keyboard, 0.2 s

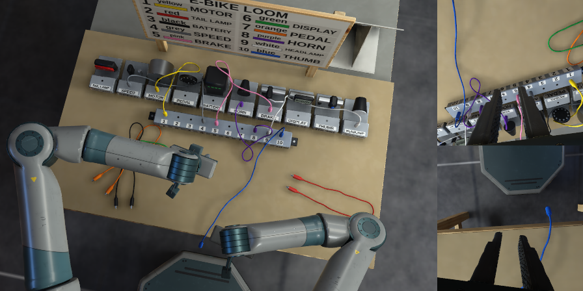R 30 1390 5, 0 100 -2, -92 1 39, 28. L -66 1278 258, 12 95 30, -93 1 37, 28. Base. Camera 2308, -1 98 22, 100 1 0

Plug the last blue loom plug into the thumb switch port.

R> a47 f22 s6 i1 e2 l1 L> a55 r1 s10 k5 q2 j2
